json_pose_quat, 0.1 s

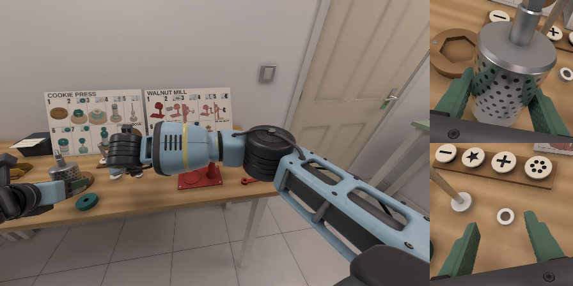R 652 108 91, 68 19 -71, 28 -96 1, 52. L 619 274 97, 81 -13 -57, -15 -99 0, 58. Base. Camera 204 -30 433, 78 -28 -55, -34 -94 0
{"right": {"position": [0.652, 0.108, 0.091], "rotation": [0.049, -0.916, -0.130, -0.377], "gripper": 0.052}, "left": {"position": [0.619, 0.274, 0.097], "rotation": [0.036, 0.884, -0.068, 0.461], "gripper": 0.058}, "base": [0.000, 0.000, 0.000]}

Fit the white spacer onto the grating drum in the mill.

{"right": {"position": [0.654, 0.108, 0.088], "rotation": [0.049, -0.916, -0.130, -0.376]}, "left": {"gripper": 0.049}}
